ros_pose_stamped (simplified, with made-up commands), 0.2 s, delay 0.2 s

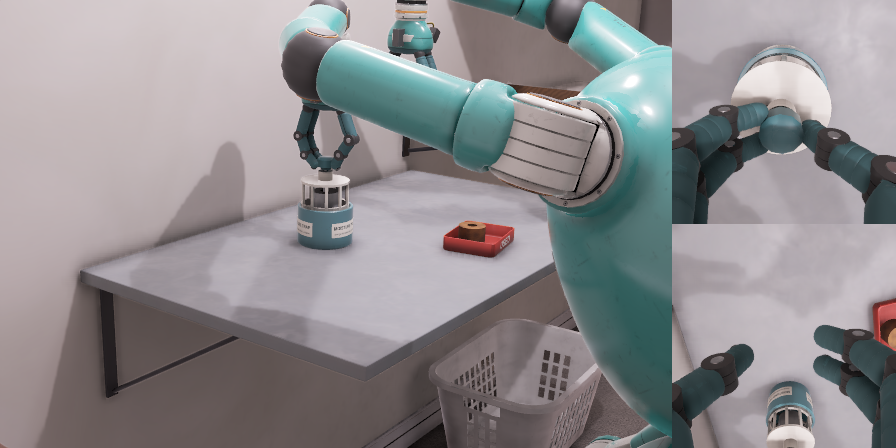R 593 -216 954, 1 0 -100, -100 1 -1, 41, tips 0 -30 145, 12 28 147, -12 28 147. L 594 17 878, 0 -1 -100, -99 -13 0, 19, tips 0 18 145, 12 -18 145, -12 -17 146. Base. Camera -360 1195 1206, 60 -75 -28, -78 -62 2
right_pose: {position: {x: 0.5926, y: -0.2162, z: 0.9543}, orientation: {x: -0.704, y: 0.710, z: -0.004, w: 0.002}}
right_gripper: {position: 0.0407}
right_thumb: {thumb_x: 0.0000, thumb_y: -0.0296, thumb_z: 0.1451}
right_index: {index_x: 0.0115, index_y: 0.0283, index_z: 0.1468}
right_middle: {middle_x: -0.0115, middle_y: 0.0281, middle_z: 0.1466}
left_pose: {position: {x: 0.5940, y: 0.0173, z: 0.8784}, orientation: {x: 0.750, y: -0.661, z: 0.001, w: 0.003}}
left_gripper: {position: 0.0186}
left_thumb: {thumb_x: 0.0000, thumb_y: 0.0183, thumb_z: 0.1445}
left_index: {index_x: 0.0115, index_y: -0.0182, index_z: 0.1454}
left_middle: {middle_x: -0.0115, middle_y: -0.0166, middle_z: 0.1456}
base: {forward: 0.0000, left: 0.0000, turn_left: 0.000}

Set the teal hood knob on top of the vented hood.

right_pose: {position: {x: 0.5930, y: -0.2162, z: 0.9540}, orientation: {x: -0.704, y: 0.710, z: -0.003, w: 0.002}}
right_thumb: {thumb_x: 0.0000, thumb_y: -0.0297, thumb_z: 0.1451}
right_middle: {middle_x: -0.0115, middle_y: 0.0291, middle_z: 0.1462}
left_pose: {position: {x: 0.5953, y: 0.0180, z: 0.8754}, orientation: {x: 0.421, y: -0.907, z: 0.002, w: 0.003}}
left_gripper: {position: 0.0039}
left_thumb: {thumb_x: 0.0000, thumb_y: -0.0056, thumb_z: 0.1336}
left_index: {index_x: 0.0115, index_y: 0.0010, index_z: 0.1380}
left_middle: {middle_x: -0.0115, middle_y: 0.0001, middle_z: 0.1387}
